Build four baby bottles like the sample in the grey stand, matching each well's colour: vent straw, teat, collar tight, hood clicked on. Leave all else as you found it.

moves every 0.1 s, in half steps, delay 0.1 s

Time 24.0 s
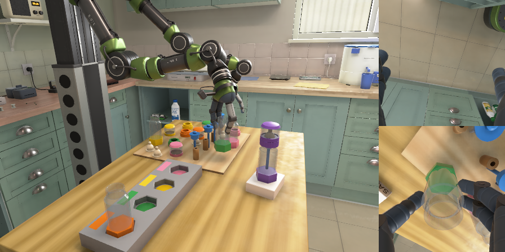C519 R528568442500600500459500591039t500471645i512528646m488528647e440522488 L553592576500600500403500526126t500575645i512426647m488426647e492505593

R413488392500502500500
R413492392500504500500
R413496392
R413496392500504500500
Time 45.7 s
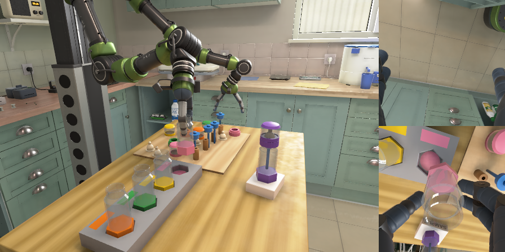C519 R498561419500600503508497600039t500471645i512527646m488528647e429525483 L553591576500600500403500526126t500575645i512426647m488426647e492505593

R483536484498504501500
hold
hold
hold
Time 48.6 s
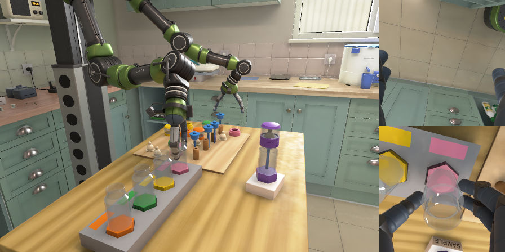C519 R494575415502600502512498599043t500469645i512530647m488530647e426526483 L553591576500600500403500526126t500575645i512426647m488426647e492505593

R498470501t500494500i500507500m500507500
R499450503500498500500i500505500m500505499
R500434509500496500500
R506428524498490501500
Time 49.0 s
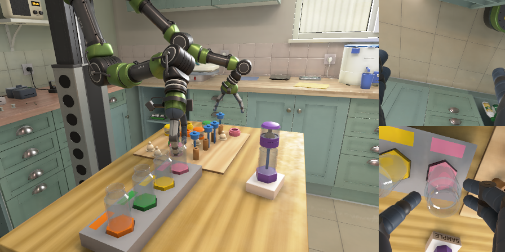C519 R494570415502600502512498599054t500464645i512535647m488536647e426526483 L553591576500600500403500526126t500575645i512426647m488426647e492505593

R512434545498484501500i500501500
R522452574498476501500
R532470596498468501500t500504501i500496500m500496500
R537492616499460503500i500495500m500495500
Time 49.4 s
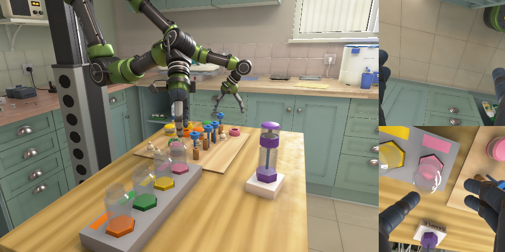C519 R497560423501600501502499600055t500463645i512535647m488536646e426527485 L553591576500600500403500526126t500575645i512426647m488426647e492505593

R539510624500458500500t500504500
R537526616500460500500t500503500m500498500
R532534601500464500500t500507498i500494499m500495499
R522540572500472500500t500501500i500499500m500499500
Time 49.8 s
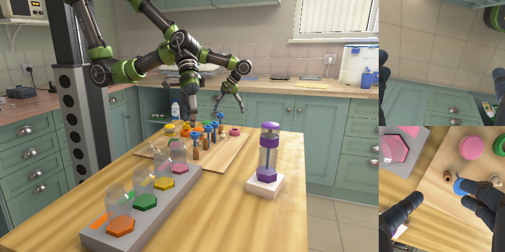C519 R504562443500600500478500598046t500468645i512531647m488532646e423529492 L553591576500600500403500526126t500575645i512426647m488426647e492505593

R512538545500482500500t500499500i500501500
R505528522500490500500t500497501
hold
hold
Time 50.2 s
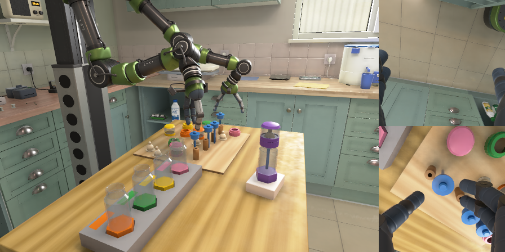C519 R506568451500600500467500594045t500468645i512530646m488530646e420530496 L553591576500600500403500526126t500575645i512426647m488426647e492505593

hold
hold
R498508501
R498518501
R498528501
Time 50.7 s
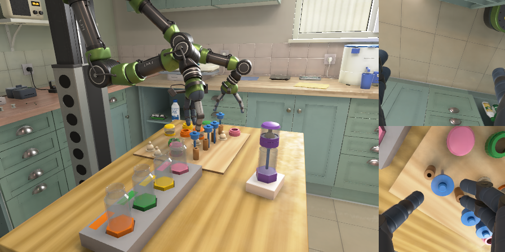C519 R506569451500600500467500594045t500468646i512531646m488530646e420530496 L553591576500600500403500526126t500575645i512426647m488426647e492505593

R498530501
R498528501
R498524501t500504500i500496500m500496500
R498516501t500505500i500495500
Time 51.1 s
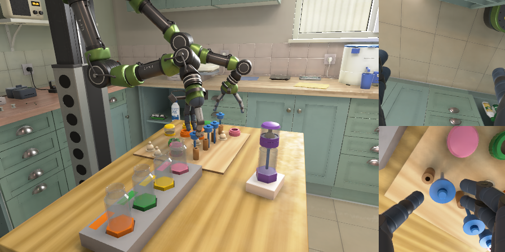C519 R506574451500600500467500594045t500468646i512531646m488530646e420530496 L553591576500600500403500526126t500575645i512426647m488426647e492505593

Rt500505500m500496500
Rt500505500i500495500m500496500
Rt500505500i500495500m500496500
Rt500505500i500495500m500496500
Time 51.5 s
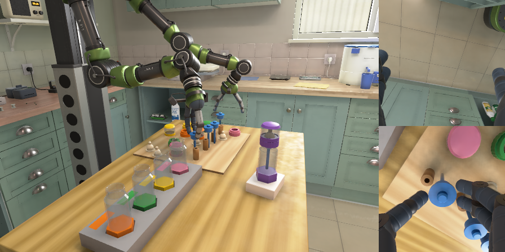C519 R506575451500600500467500594033t500475646i512525646m488525646e419530496 L553591576500600500403500526126t500575645i512426647m488426647e492505593

Rt500505500i500495500m500496500
Rt500500499i500501500m500496500
Rt500502499i500499499m500499500
R498494501t500506498i500496499m500498499
R498482501t500509497i500493498m500496498
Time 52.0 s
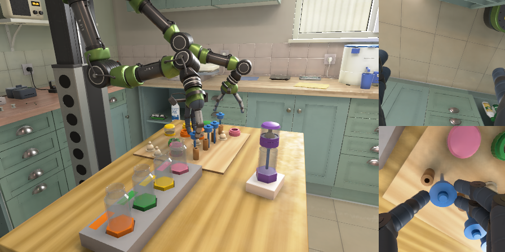C519 R506575451500600500467500594029t500476645i512523647m488523647e419530496 L553591576500600500403500526126t500575645i512426647m488426647e492505593

R497462499t500507498i500494499m500496499
R496438497
R494414492500502500500t500505499
R492396484500506500500m500495499
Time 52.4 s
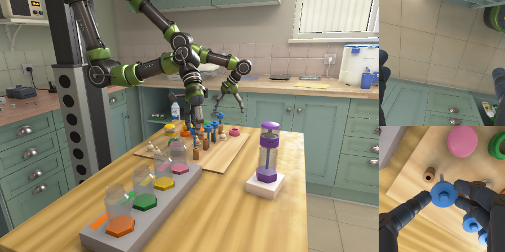C519 R506570451500600500467500594027t500478645i512523647m488523646e420530496 L553591576500600500403500526126t500575645i512426647m488426647e492505593

R484388470500508500500
R478388453500512500500
R471400436500516500500t500507498i500494498
R464416422500520500500m500495498
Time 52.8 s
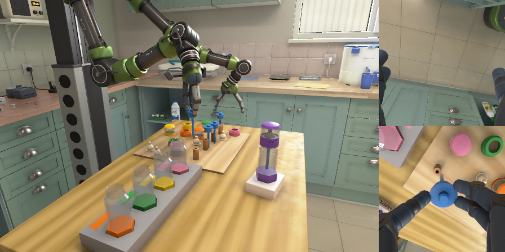C519 R504552446500600500471500596027t500478645i512523647m488523646e424529493 L553591576500600500403500526126t500575645i512426647m488426647e492505593

R459436407501524502500t500508498i500493498m500494498
R452454394501526502500
R447470384501528502500m500495499
R445484376500530500500
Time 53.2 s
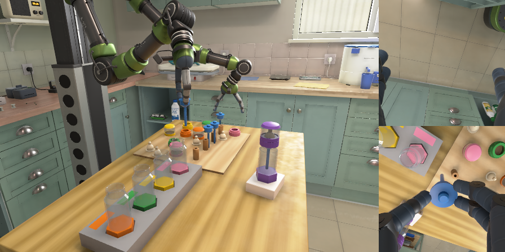C519 R498540431500600500484500599027t500478645i512522646m488522646e429526486 L553591576500600500403500526126t500575645i512426647m488426647e492505593

R443494372500530500500
R442500370500530500500
R442502370500528500500m500494498
R442502370500526500500
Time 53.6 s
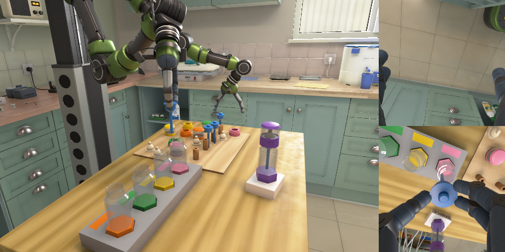C519 R489539409500600501501499600027t500478645i512522646m488523646e431523476 L553591576500600500403500526126t500575645i512426647m488426647e492505593

R443502372500524500500
R443500372500524500500
R443502372497524499500
R441502373497524499500
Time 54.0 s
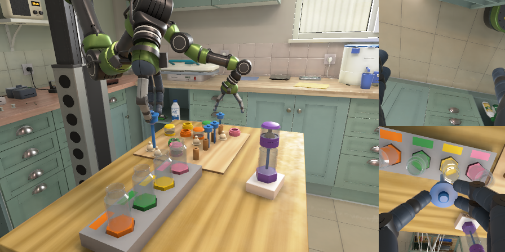C519 R478540384500600503518497598027t500478645i512522646m488522646e431516461 L553591576500600500403500526126t500575645i512426647m488426647e492505593

R444504378497520499500
R449504389500518500500
R458506409500514500500
R468508433498510501500
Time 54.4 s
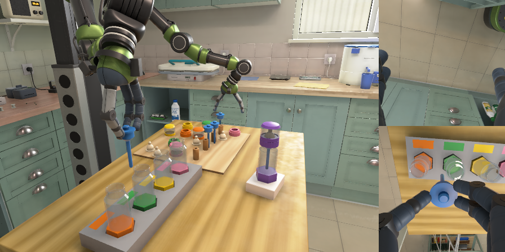C519 R470541365501600503529497596027t500478645i512522646m488522646e431510451 L553591576500600500403500526126t500575645i512426647m488426647e492505593

R478508457497506499500
hold
hold
hold
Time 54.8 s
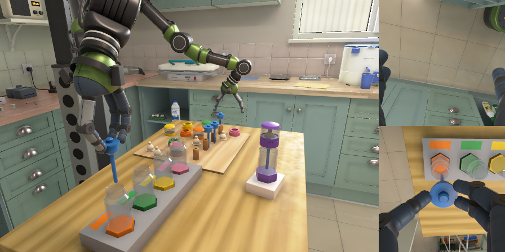C519 R466542356501600502533498594027t500478645i512522646m488522646e431505445 L553591576500600500403500526126t500575645i512426647m488426647e492505593

hold
hold
R498510501501500502500
R498524501
R496542502501500502500
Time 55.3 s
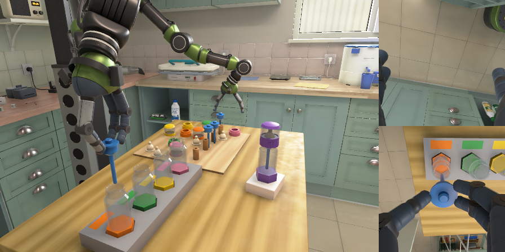C519 R466543355501600502533498594027t500478645i512522646m488522646e431505445 L553591576500600500403500526126t500575645i512426647m488426647e492505593

R497558504
R497568504
R499570503
R499562503
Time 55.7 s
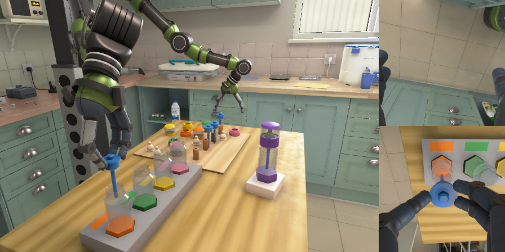C519 R466552355500600503533497594027t500478645i512522646m488522646e430506446 L553591576500600500403500526126t500575645i512426647m488426647e492505593

R497552504
R497540504
R497530504
R499520503
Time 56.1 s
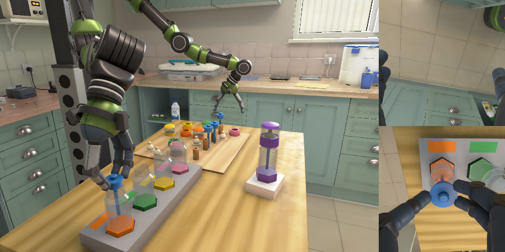C519 R466563355500600503533497594027t500478645i512522646m488522646e430507447 L553591576500600500403500526126t500575645i512426647m488426647e492505593

R499512503
hold
hold
hold
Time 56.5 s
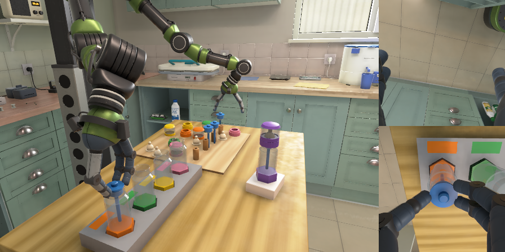C519 R466565355500600503533498594027t500478645i512522646m488522646e430507447 L553591576500600500403500526126t500575645i512426647m488426647e492505593

Rt500504499i500496499m500497499
R497496504t500501500i500499500m500499500
R497494504t500498500i500502500m500501500
R497492504t500497500i500503500m500503500
R499482503t500496500i500504500m500504500
